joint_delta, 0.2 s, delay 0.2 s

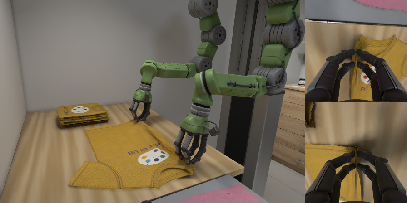R joints 1 -32 43 82 152 96 -31, 426 -203 34, 23 1 -97, -97 0 -23, 0, tips 18 -7 146, 18 10 146, -18 7 146, -18 -9 146. L joints 2 -23 26 94 149 101 -33, 423 207 34, 23 0 -97, 97 0 23, 0, tips 19 7 147, 18 -9 148, -18 -9 147, -18 8 147. Torso joints 812. Base. Camera 797 677 379, -44 -86 -26, -89 45 3

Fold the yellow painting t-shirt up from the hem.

R499467484529516457519499t500530479i500457468m500458467r500544466 L501467485527520453519499t500466476i500546463m500544465r500454463 B500500500
